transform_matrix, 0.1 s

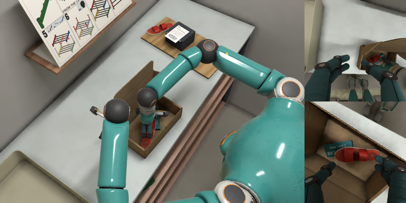R 498 36 90, 7 -11 -99, -49 86 -13, 95, tips 0 -57 146, 12 55 147, -12 55 147. L 520 218 282, 30 -14 -94, 6 -98 16, 26, tips 0 22 145, 12 -21 147, -12 -21 147. Base. Camera 121 565 1195, 32 -47 -82, -83 -56 0
right matrix: -0.870 -0.488 0.067 0.498 -0.492 0.864 -0.108 0.036 -0.005 -0.127 -0.992 0.090; gripper: 0.095; thumb: 0.000 -0.057 0.146; index: 0.012 0.055 0.147; middle: -0.012 0.055 0.147
left matrix: 0.951 0.060 0.304 0.520 0.106 -0.985 -0.138 0.218 0.292 0.164 -0.942 0.282; gripper: 0.026; thumb: 0.000 0.022 0.145; index: 0.012 -0.021 0.147; middle: -0.012 -0.021 0.147
base: 0.000 0.000 0.000

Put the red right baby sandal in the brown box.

right matrix: -0.875 -0.480 0.071 0.498 -0.485 0.867 -0.116 0.036 -0.006 -0.136 -0.991 0.083; thumb: 0.000 -0.056 0.146; index: 0.012 0.056 0.147; middle: -0.012 0.056 0.147
left matrix: 0.951 0.060 0.304 0.520 0.106 -0.985 -0.138 0.217 0.292 0.164 -0.942 0.282
